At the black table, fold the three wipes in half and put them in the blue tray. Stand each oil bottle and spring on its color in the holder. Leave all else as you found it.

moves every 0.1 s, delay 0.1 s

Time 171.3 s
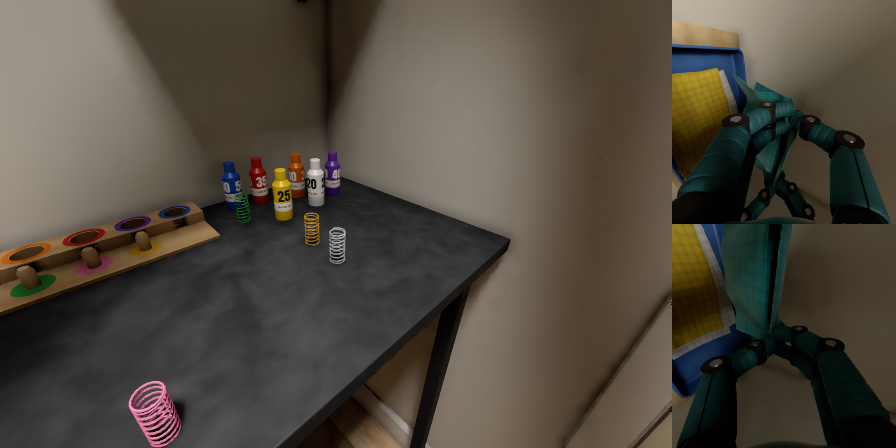C529 R484400373441550563466414537000t500485642i512496642m488495644e559423302 L458400350441550564466413537000t500513643i512502643m488502645e453402258 E486529

R495511505497500497500 L496511506497500497500
R495512505497500497500 L496512505497500497500
R496512504497500497500 L497512504497500497500
R497512503497500498500 L497512503497500497500
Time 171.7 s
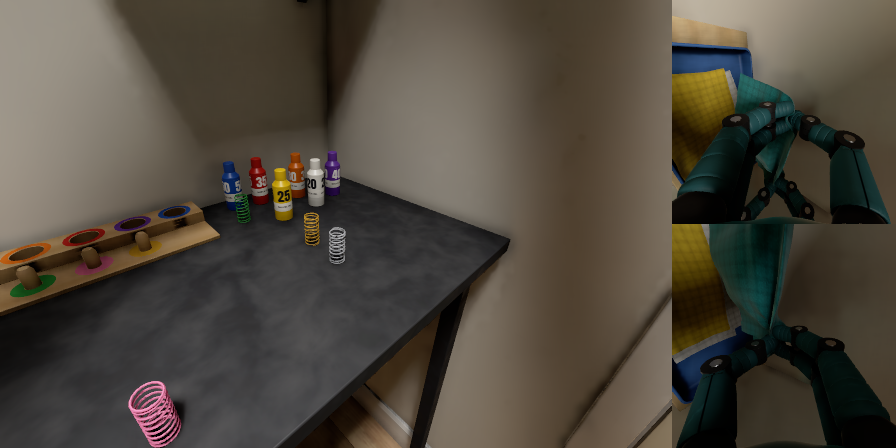C529 R481406376444556561462417541000t500485642i512496642m488495644e554423301 L456406352444556561462417541000t500513643i512502643m488502645e453405260 E486529

R498511502497500498500 L498512502497500498500
R499511503498500498500 L498510502498500498500
R499509502498500498500 L499508502498500498500
R499507501 L499507501
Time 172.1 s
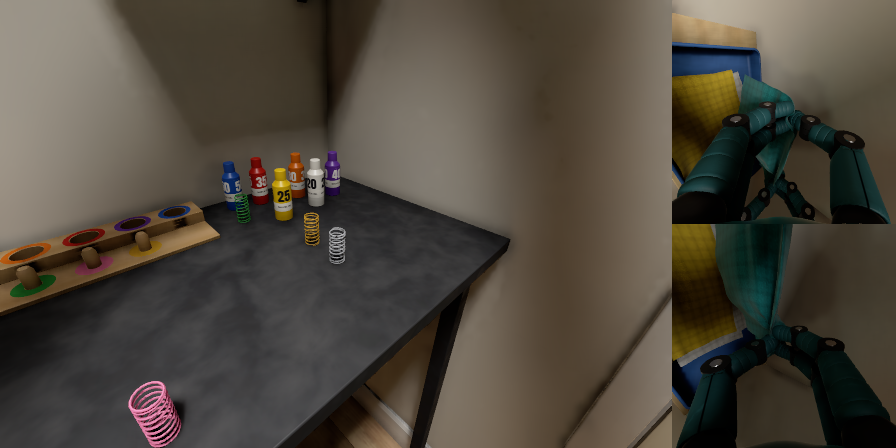C529 R480411377446560558459420544000t500485642i512496642m488495644e552424302 L455411353446560559459420544000t500513643i512502643m488502645e451406261 E486529

R499503500499500499500 L500504500499500499500
hold
L500500500
hold
